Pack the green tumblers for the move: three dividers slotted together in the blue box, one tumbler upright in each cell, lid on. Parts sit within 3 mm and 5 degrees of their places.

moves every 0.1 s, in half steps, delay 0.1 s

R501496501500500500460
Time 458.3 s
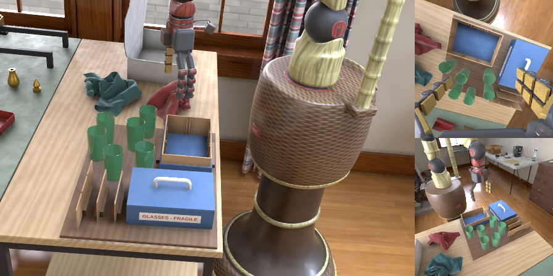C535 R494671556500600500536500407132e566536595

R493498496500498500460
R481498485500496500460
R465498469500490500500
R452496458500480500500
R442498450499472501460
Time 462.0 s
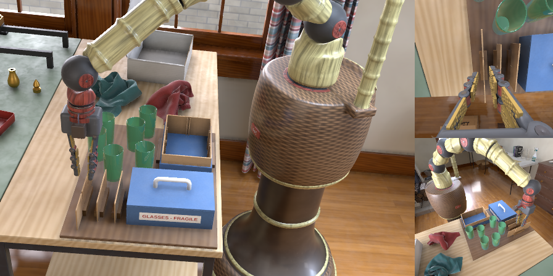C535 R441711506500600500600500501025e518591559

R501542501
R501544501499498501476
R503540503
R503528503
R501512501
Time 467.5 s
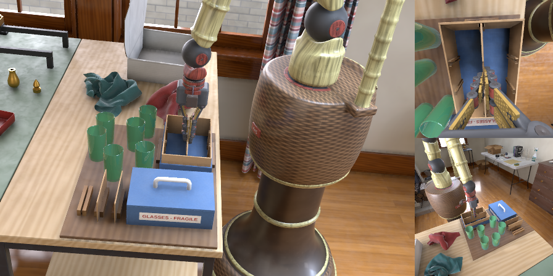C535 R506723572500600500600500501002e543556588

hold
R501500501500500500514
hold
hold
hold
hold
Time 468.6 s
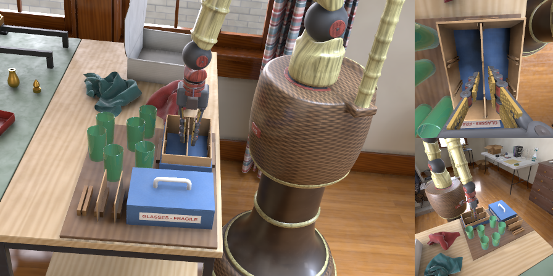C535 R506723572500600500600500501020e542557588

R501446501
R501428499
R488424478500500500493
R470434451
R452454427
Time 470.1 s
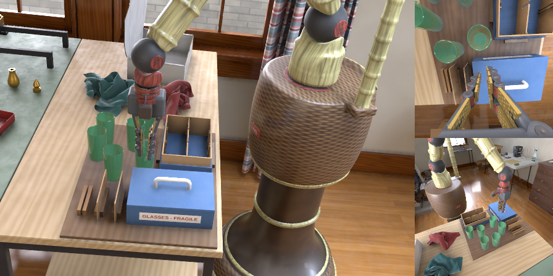C535 R476703520501600500600499501013e539562568

R449512414
R453524424
R461534438
R474538458
R488534481
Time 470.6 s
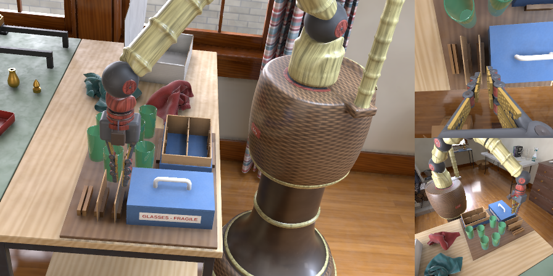C535 R464710499501600501600499501013e531578556

R497522497
R500508503
hold
hold
hold
R501506501
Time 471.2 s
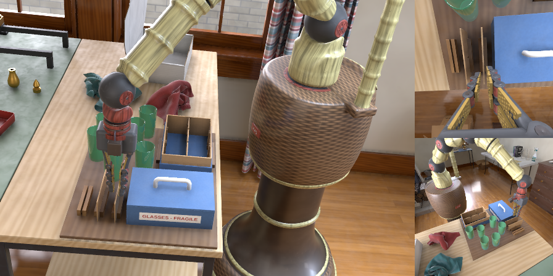C535 R463714497500600500600500501013e529583553

R503514503
R503520503
R501518501
R501518501
R500518503
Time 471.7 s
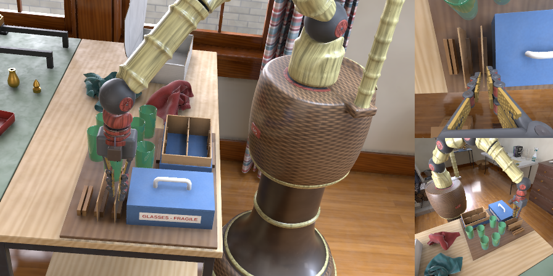C535 R463719497500600500600500501013e528586552

R501518504
R503516503
R501508501
hold
hold
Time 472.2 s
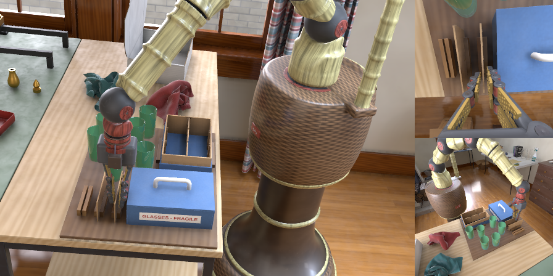C535 R463724497500600500600500501013e527589551

R500494503500500500487
hold
hold
R503496503
hold
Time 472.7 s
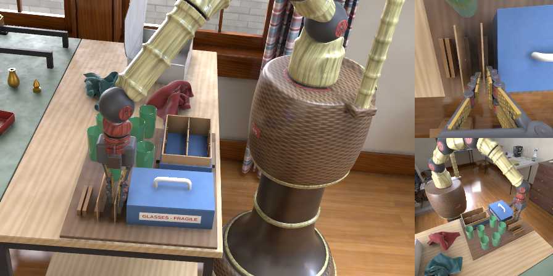C535 R463724497500600500600500501010e526589551

hold
hold
hold
hold
hold
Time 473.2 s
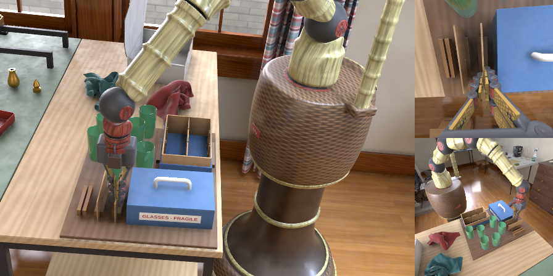C535 R463724497500600500600500501002e527589551

hold
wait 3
R501478501
R501456504
R503428506499502501500
R505414511500506500500
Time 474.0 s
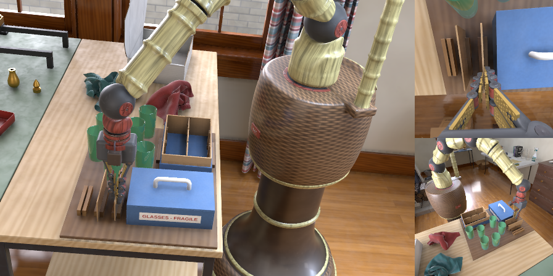C535 R463720497500600500600500501002e528586552

R511408523501518499500
R517418539501530499500
R524434554500536497500
R528448564500538497500
R529462569500540497500
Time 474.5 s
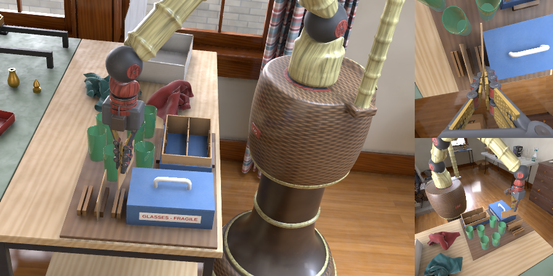C535 R466699505500600499598500481002e534570560

R531472573503540497500
R532478574503538497500
R532482574502538496500
R533488576502538496500
R533490576502538496500
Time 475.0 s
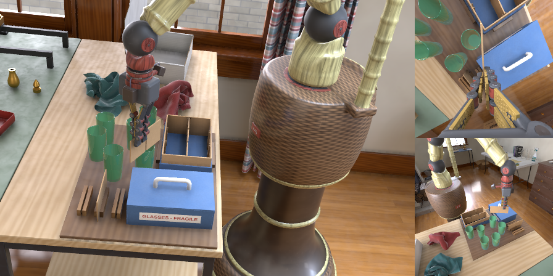C535 R474692524502600499585498447002e541557572

R535494577503538497500
R535494577503538497500
R533496576503538497500
R532496577502538496500
R532496577503538497500
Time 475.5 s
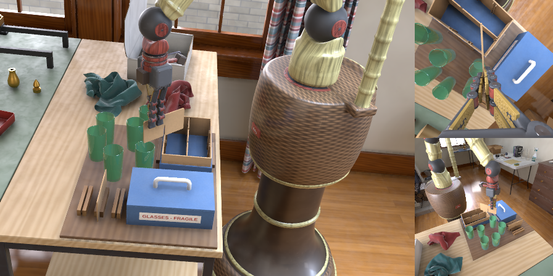C535 R482691544504600500561497421002e546550583

R533496576503540497500
R533500576503538497500
R533504576503538497500
R532508574504538499500
R532514574504538499500
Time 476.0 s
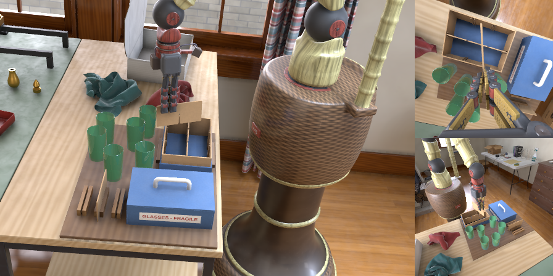C535 R490692564506600499529497404002e551545593

R529526566503534500500
R525536556503528500500
R517538539501516499500
R508532520500506500500
R503518506
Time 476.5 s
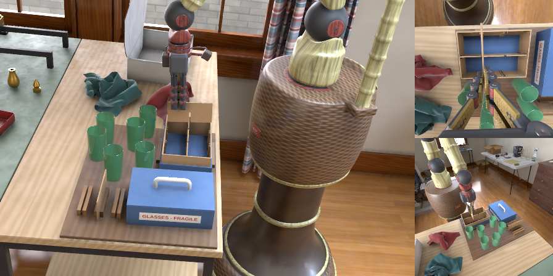C535 R497700580507600499502499400002e551546599

hold
hold
hold
R500502503500502500500
R499508501
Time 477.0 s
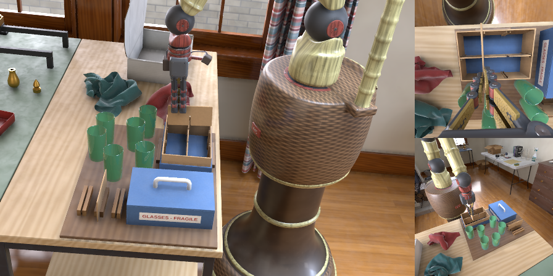C535 R497703580506600499501499400002e549547598

R499510501
R499508501
R500508503
R500508503
R500508503
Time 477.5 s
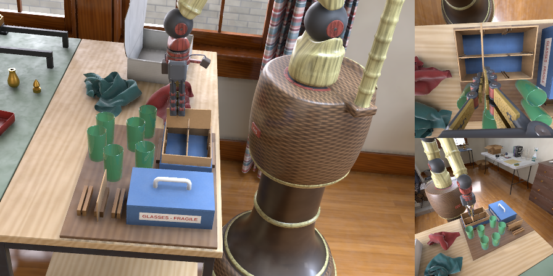C535 R496706580506600500500499400002e547549598

R501508501
R503512500501500504500
R506518500501500507500
R507528502500500508500
R507538502500500508500
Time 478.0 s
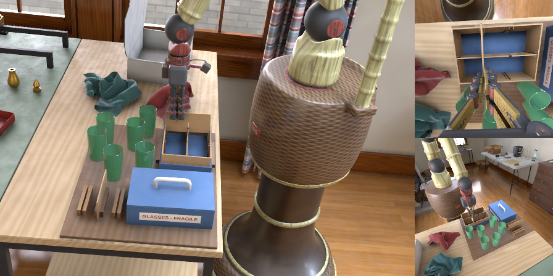C535 R496709580505600500500500400002e545551597

R504544502
R504546502500500503500
R501540501
R501530501
R501514501
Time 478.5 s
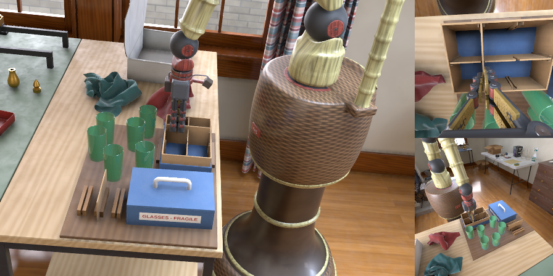C535 R497722580500600500500500400002e539557594

hold
hold
R500500503500500500514
hold
hold
hold
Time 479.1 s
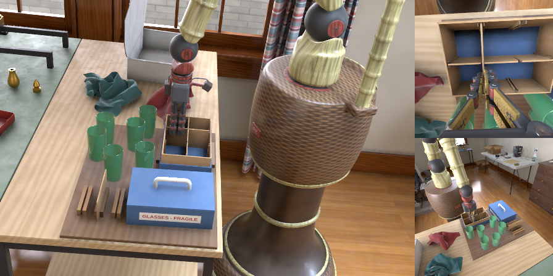C535 R497723580500600500500500400002e538559594

hold
R501498501
hold
hold
R503486503
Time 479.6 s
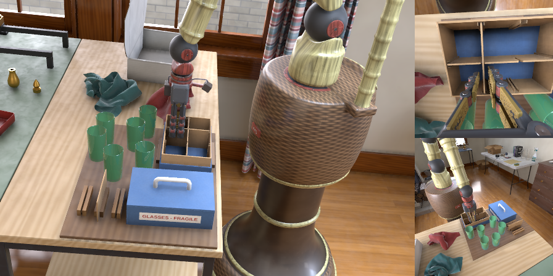C535 R497724580500600500500500400020e538559594

R503466503
R500442500
R497422497500502500500
R489424483500510500504
R471444461500524500500
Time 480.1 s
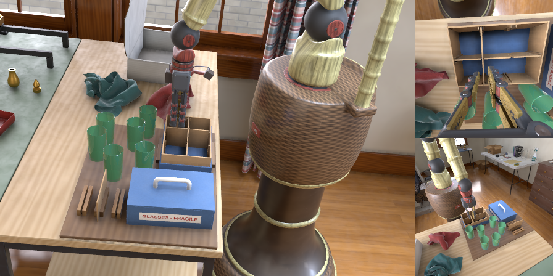C535 R497711580500600500499500400020e545552596

R460470447500534500500
R456486442499538499500
R460494447499538499500
R463496449500538500500
R465496451499538501500
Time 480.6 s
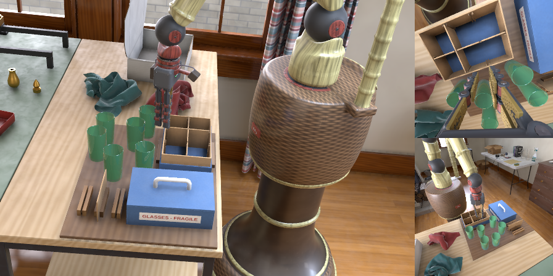C535 R486705565500600500468500405024e545551591

R463496449499538501500
R463496449499538501500
R462498448499538501500
R463498449499538501500
R463496449499538501500
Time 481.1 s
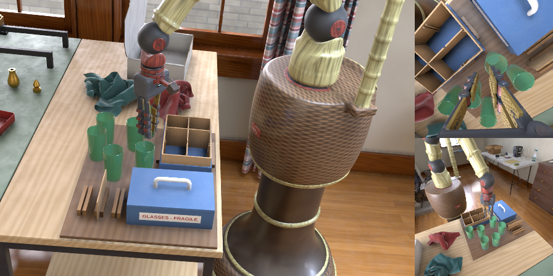C535 R478705552500600501439500421024e539556583

R463496449499538499500
R462496451497538500500
R460496449499538501500
R463498449499538501500
R462498448499538501500
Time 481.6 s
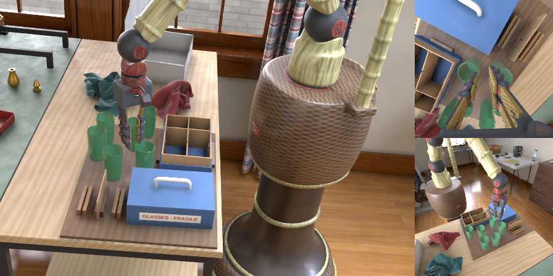C535 R466705536500600500413501450024e534563576

R463500449499538501500
R463502449499538501500
R465506451499538501500
R467514454500536500500
R467522457499532501500
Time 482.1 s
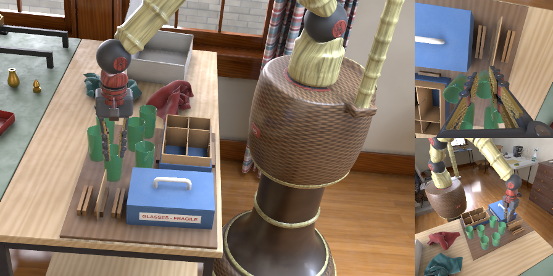C535 R457706523500600500402500480024e528572568

R475530468499524501500
R486530483499514501500
R496522496499506501500
R500508500
hold
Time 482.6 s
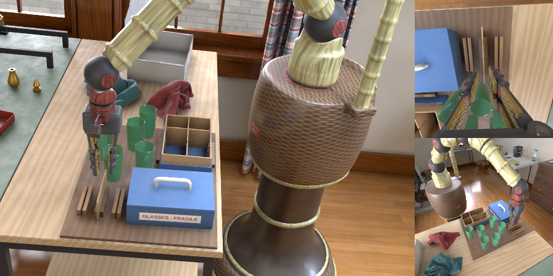C535 R452714515500600500400500499024e523582563

hold
R501508501
R503520500
R503532500
R501532501499500501476
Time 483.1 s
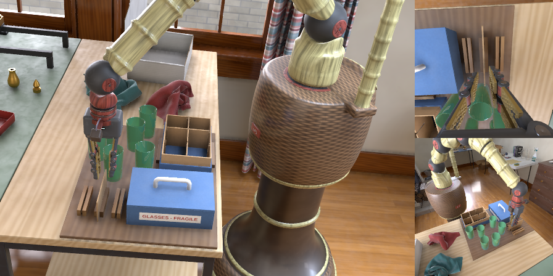C535 R452718515500600500400500499024e522584562

R501528504
R500518503
R501506501500500500500
hold
R501496501
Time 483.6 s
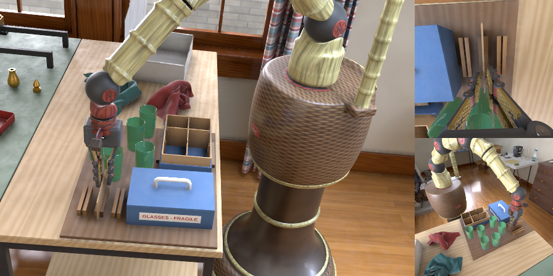C535 R452724515500600500400500499008e521588561

hold
hold
R503478503
R503458503
R501432501
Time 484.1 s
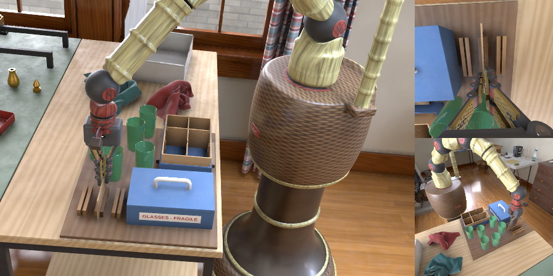C535 R452722515500600500400500499002e521587561

R503418503500498500500
R507406507500492500500
R514408515501484499500
R522428526501474499500
R527450532500468497500
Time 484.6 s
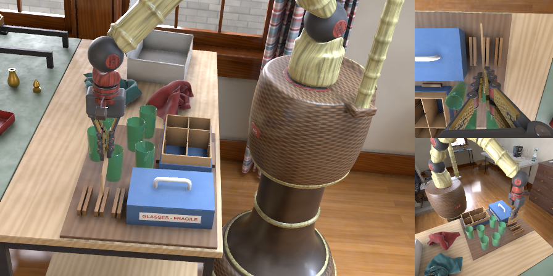C535 R454700516499600500400499490002e527574565

R534468536500464497500
R537474539500464497500
R540480542500464497500
R540482542500464497500
R540486542500462497500
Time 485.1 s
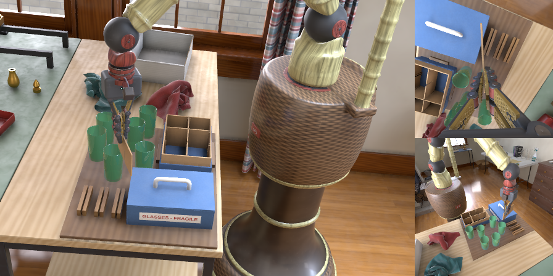C535 R463693526501600499409501458002e534563572

R540490542500462497500
R541492544500464497500
R541494544500464497500
R541494544499464499500
R541496544499464499500
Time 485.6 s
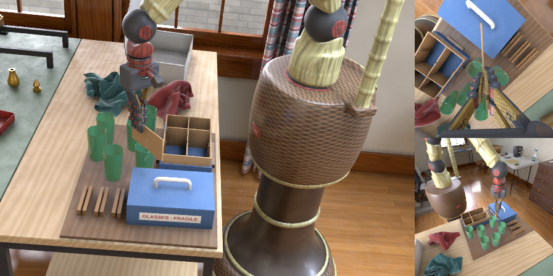C535 R473691537503600500429502430002e541555578

R541498544500464497500
R540498542500462497500
R540500542499464496500
R541500544497464497500
R541502544499464499500
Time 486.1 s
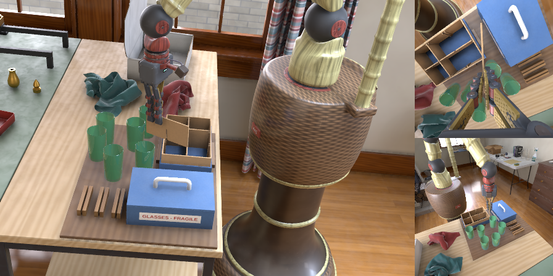C535 R484692548505600500456502410002e546550584

R540506542499464499500
R540512542499464499500
R537516539499464499500
R533522535499466499500
R527530529499472499500
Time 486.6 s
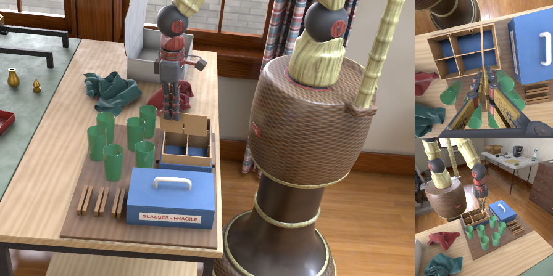C535 R493696559506600500489500401002e551547589

R518532522500482500500
R510528513500490500500
R505516506
hold
hold
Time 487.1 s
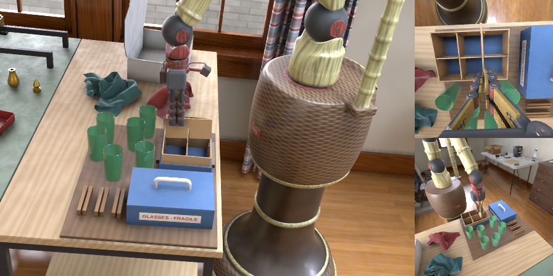C535 R497703563507600500501500400002e549549590

hold
R501502501
R500508503
R500512503
R500510503
